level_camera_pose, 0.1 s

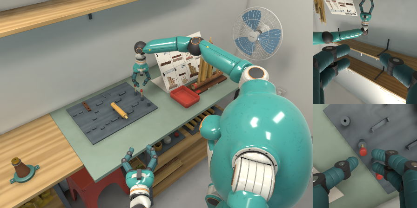R -111 817 1115, -6 100 -2, -99 -7 -16, 19, tips 0 -18 145, 12 18 147, -12 18 147. L -73 668 503, -4 1 100, -100 0 -4, 44, tips 0 31 145, 12 -30 147, -12 -30 147. Base. Camera 961, -1 66 75, 100 2 0
R472704529494600498401493484019t500500500i500500500m500500500 L482667376496501600400500496044t500500500i500500500m500500500 B500500500

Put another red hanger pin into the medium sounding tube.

R473707529494600498401494484022t500498501i500501500m500501500 Li500499500
